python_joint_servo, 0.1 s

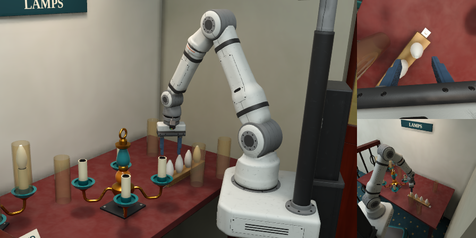R joints 36 26 124 0 29 35, 404 -251 141, 0 0 -100, 94 33 0, 57. Torso joints 516. Camera 92 1384 809, 16 -94 -30, -98 -18 4
arm.servo_j([0.629, 0.459, 2.170, 0.000, 0.513, 0.607])
arm.gripper.move(0.057)
torso.move(0.516)

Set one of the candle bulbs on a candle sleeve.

arm.servo_j([0.634, 0.486, 2.169, 0.005, 0.490, 0.585])
